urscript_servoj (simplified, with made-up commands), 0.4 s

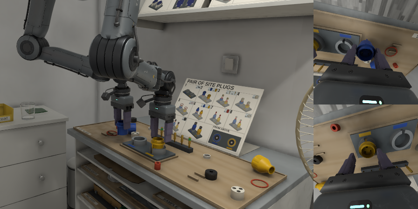R joints -19 8 -29 102 20 -80 12, 275 -120 89, 2 0 -100, 3 100 0, 64. L joints -14 17 -44 104 4 -79 43, 238 73 92, 6 0 -100, 1 100 0, 53. Torso joints 706. Base. Camera -390 -792 398, 67 71 -20, 73 -68 6
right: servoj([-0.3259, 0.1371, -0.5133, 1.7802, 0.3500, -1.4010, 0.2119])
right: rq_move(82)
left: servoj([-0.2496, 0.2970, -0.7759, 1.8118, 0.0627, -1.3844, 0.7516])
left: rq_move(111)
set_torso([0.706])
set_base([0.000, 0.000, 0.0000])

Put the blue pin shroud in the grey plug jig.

right: servoj([-0.3892, 0.0470, -0.1396, 1.8382, -0.0366, -1.2922, -0.0658])
right: rq_move(71)
left: servoj([-0.0724, 0.2169, -0.9754, 1.7007, 0.1409, -1.4205, 0.8369])
left: rq_move(137)
set_base([0.000, 0.000, -0.0001])
